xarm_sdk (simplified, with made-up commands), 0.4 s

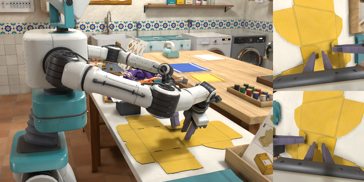R 551 -85 34, 0 50 -87, 1 -87 -50, 28. L 549 23 34, 1 -50 -86, 1 -86 50, 28. Base. Camera 0 -1149 578, 28 91 -29, 96 -29 1
right.set_servo_cartesian([550.6, -84.5, 33.9, -149.9, 0.0, 0.4])
right.set_gripper_position(187)
left.set_servo_cartesian([549.0, 23.1, 33.5, 149.8, -0.2, 0.5])
left.set_gripper_position(185)
base.move(0.0, 0.0, 0.0)

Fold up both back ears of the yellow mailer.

right.set_servo_cartesian([551.4, -89.7, 53.7, -155.2, 0.0, 0.4])
right.set_gripper_position(188)
left.set_servo_cartesian([548.3, 28.4, 54.0, 155.2, -0.1, 0.5])
left.set_gripper_position(186)
base.move(-0.1, 0.0, 0.0)
